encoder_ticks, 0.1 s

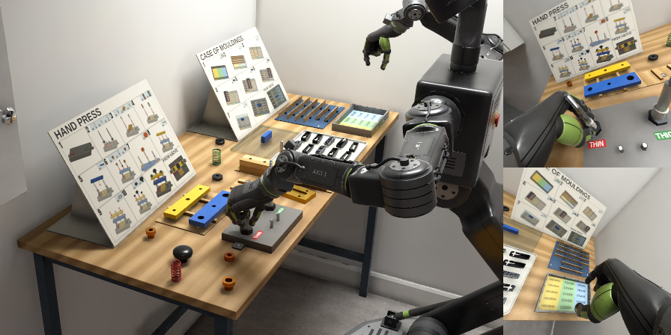R joints 118 98 -85 129 79 -94 48, 342 -419 232, 0 1 -100, 94 -34 0, 27, tips 15 18 125, 15 75 126, 7 44 74, -10 40 66, -21 39 60. L joints 78 99 -92 126 58 -42 61, 395 389 55, 10 -24 -97, -96 -27 -3, 9, tips 15 -34 125, 24 -61 125, 6 -56 124, -10 -43 56, -22 -42 51. Torso joints 339. Base. Camera -184 1580 828, 39 -81 -43, -90 -44 2
3392,3158,1076,3518,2952,983,2598,27,15,18,125,15,75,126,7,44,74,-10,40,66,-21,39,60,2934,3177,998,3480,2712,1575,2745,9,15,-34,125,24,-61,125,6,-56,124,-10,-43,56,-22,-42,51,339,0,0,2048

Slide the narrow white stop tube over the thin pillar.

3392,3158,1076,3518,2952,983,2598,27,16,18,125,15,76,126,6,44,74,-10,40,65,-21,39,59,2934,3176,997,3479,2711,1575,2745,15,15,-30,125,24,-65,125,6,-61,124,-10,-44,56,-22,-42,51,339,0,0,2048
